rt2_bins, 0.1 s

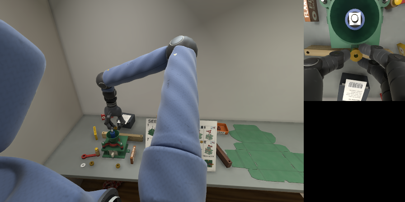R 688 141 153, 0 -1 -100, -5 100 -1, 13, tips 0 -19 176, 15 18 178, -15 17 178. Base. Camera 10 -239 798, 84 16 -51, 19 -98 -1

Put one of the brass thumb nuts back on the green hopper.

0 128 128 128 128 128 128 255 128 128 128 128 128 128 128 128 128 128 128 128
